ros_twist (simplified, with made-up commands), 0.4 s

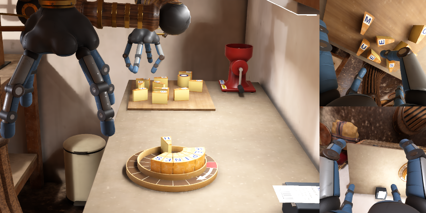R 756 -198 311, 0 0 -100, 0 100 0, 195, tips 0 -110 179, 109 0 179, 0 109 179, -109 0 179. L 105 742 114, 4 -8 -100, 88 48 0, 68, tips 0 44 179, 146 0 158, 0 -44 179, -140 0 163. Base. Camera 1370 -680 573, -60 73 -31, 77 64 1

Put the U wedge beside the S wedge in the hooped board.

right_twist: {linear: {x: 0.000, y: 0.000, z: 0.000}, angular: {x: 0.00, y: 0.00, z: 0.00}}
right_gripper: {position: 0.195}
right_thumb: {thumb_x: 0.000, thumb_y: 0.000, thumb_z: 0.000}
right_index: {index_x: 0.000, index_y: 0.000, index_z: 0.000}
right_middle: {middle_x: 0.000, middle_y: 0.000, middle_z: 0.000}
right_ring: {ring_x: 0.000, ring_y: 0.000, ring_z: 0.000}
left_twist: {linear: {x: -0.074, y: 0.074, z: -0.056}, angular: {x: 0.00, y: 0.01, z: 0.25}}
left_gripper: {position: 0.068}
left_thumb: {thumb_x: 0.000, thumb_y: 0.000, thumb_z: 0.000}
left_index: {index_x: 0.000, index_y: 0.000, index_z: 0.000}
left_middle: {middle_x: 0.000, middle_y: 0.000, middle_z: 0.000}
left_ring: {ring_x: 0.000, ring_y: 0.000, ring_z: 0.000}
cmd_vel: {linear: {x: 0.000, y: 0.000}, angular: {z: 0.000}}
